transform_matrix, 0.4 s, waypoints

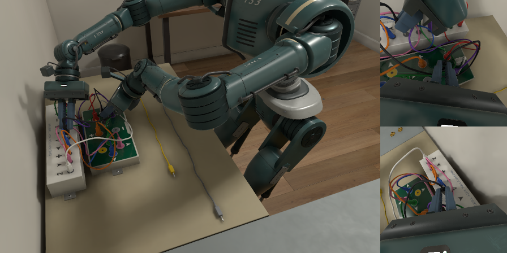R 630 -7 92, 24 66 -71, 94 -35 0, 10. L 517 -59 71, 61 -35 -71, -50 -87 0, 10. Base. Camera 540 736 634, -27 -72 -64, -94 35 -1
right matrix: 0.250 0.937 0.243 0.630 0.665 -0.348 0.661 -0.007 0.704 -0.004 -0.710 0.092; gripper: 0.010
left matrix: 0.614 -0.501 0.610 0.517 -0.357 -0.866 -0.352 -0.059 0.704 -0.002 -0.710 0.071; gripper: 0.010
base: 0.000 0.000 0.000

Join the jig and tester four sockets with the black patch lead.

right matrix: 0.250 0.937 0.244 0.634 0.665 -0.349 0.661 -0.008 0.704 -0.003 -0.710 0.090; gripper: 0.000
left matrix: 0.614 -0.501 0.610 0.517 -0.357 -0.866 -0.352 -0.059 0.704 -0.001 -0.710 0.067; gripper: 0.000
